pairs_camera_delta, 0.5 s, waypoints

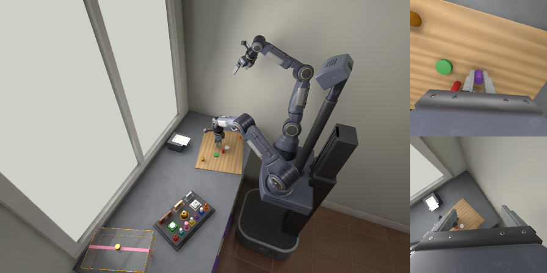R 226 -425 1385, -30 38 87, 77 -44 46, 105. L 89 60 1573, 0 72 70, 3 -70 72, 18. Base. Camera 1169, 0 -72 -70

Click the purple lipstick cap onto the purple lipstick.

R: position x=+0 y=+0 z=+0 | L: position x=-3 y=-33 z=-52 rotation rx=-0.1 ry=-0.4 rz=-0.3 grip=-18 | base forward=+0 left=+0 turn_left=+0.0
